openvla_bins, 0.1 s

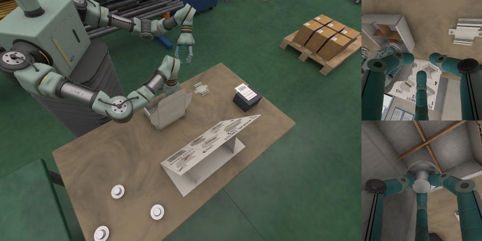R -41 -94 930, 2 59 81, 40 -75 53, 23, tips 0 -20 146, 18 10 145, -15 9 145. L 26 -333 976, -4 92 39, 47 -33 82, 28, tips 0 22 146, 19 -11 146, -19 -11 147. Base. Camera 846, 4 -52 -85

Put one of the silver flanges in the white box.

129 130 129 129 128 128 14 128 128 128 128 128 128 128 128 128 128 128 128 128 128 128 51 128 128 128 128 128 128 128 128 128 128 128 128
